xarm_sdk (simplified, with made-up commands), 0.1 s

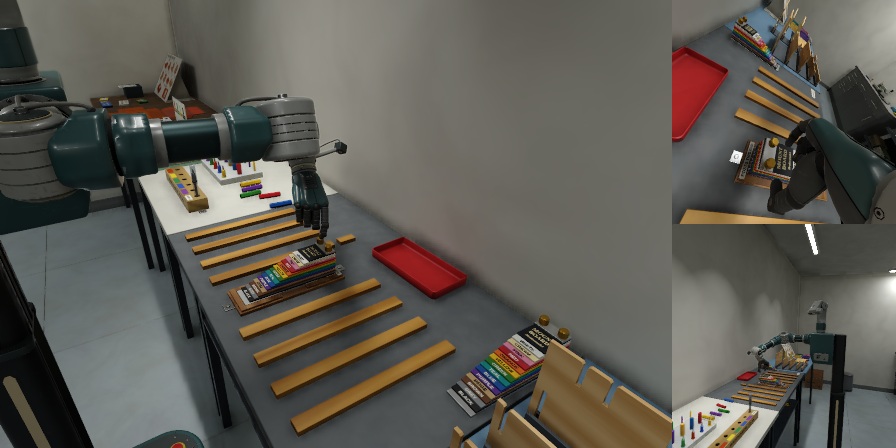R 541 -55 117, -1 -1 -100, -25 -97 1, 35, tips 16 13 113, 15 82 117, 7 44 74, -10 40 66, -21 39 60. Base. Camera 119 -808 598, 47 74 -47, 85 -53 0
arm.set_servo_cartesian([540.6, -54.7, 117.1, 179.6, 0.2, -14.4])
arm.set_gripper_position(309)
arm.move_thumb(15.8, 13.0, 112.8)
arm.move_index(15.3, 82.0, 116.7)
arm.move_middle(6.7, 43.7, 74.4)
arm.move_ring(-9.6, 40.4, 66.2)
arm.move_little(-21.4, 39.3, 59.6)
base.move(0.0, 0.0, 0.0)

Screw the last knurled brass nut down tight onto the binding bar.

arm.set_servo_cartesian([538.3, -52.9, 113.5, 179.7, 0.3, -22.9])
arm.set_gripper_position(198)
arm.move_thumb(16.8, 24.0, 106.7)
arm.move_index(16.3, 73.0, 107.7)
arm.move_middle(6.6, 43.6, 74.4)
arm.move_ring(-9.6, 40.4, 66.3)
arm.move_little(-21.2, 39.3, 59.7)
base.move(0.0, 0.1, 0.0)
